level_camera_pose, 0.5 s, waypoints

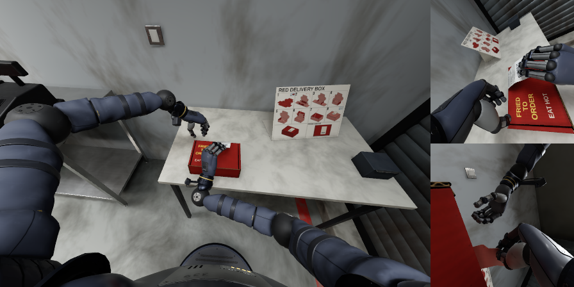R 17 492 412, 60 9 80, -30 -90 32, 0, tips 15 41 123, 21 53 125, 4 51 124, -13 48 122, -27 51 110. L -76 483 481, 0 100 0, -94 0 -33, 28, tips 15 -25 124, 21 -68 126, 4 -68 125, -13 -69 122, -28 -71 109. Base. Camera 646, 0 75 66, 100 0 0
R504623353560509580470410532000t500500500i500500500m500500500r500500500l500500500 L481621370500600500406500467028t500500500i500500500m500500500r500500500l500500500 B500500500

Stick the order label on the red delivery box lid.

R504633346559524577471417548000t501506498i499494498m500497498l500501500 L505628367500600500406500467028i500500499m500501500
